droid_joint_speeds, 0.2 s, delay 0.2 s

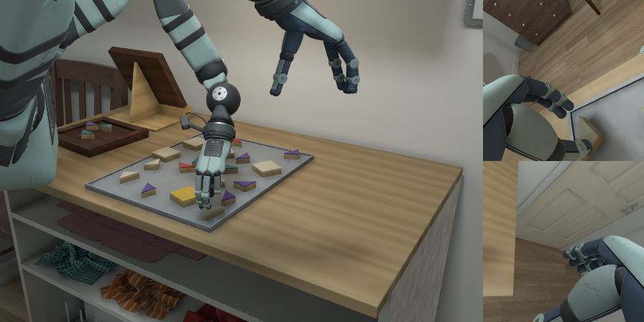R joints 157 46 55 109 72 -16 -31, 481 -252 336, 0 0 -100, 100 0 0, 81, tips 13 -10 103, 18 89 104, 3 90 105, -11 90 102. L joints 127 -11 2 102 -46 -28 -87, 398 19 51, 0 0 -100, 46 89 0, 36, tips 12 -15 105, 19 -64 106, 6 -64 105, -8 -34 55. Torso joints 686. Base. Camera 196 -854 499, 28 88 -38, 96 -30 0

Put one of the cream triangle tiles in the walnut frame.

[0.00, 0.00, 0.00, 0.00, 0.00, 0.00, 0.00, 0.00, 0.000, 0.000, 0.000, 0.000, 0.000, 0.000, 0.000, 0.000, 0.000, 0.000, 0.000, 0.000, -0.08, -0.01, -0.01, -0.03, 0.02, 0.04, -0.03, 0.55, 0.000, 0.000, 0.000, 0.000, 0.000, 0.000, 0.000, 0.000, 0.000, 0.000, 0.000, 0.000, 0.000, 0.000, 0.000, 0.00]
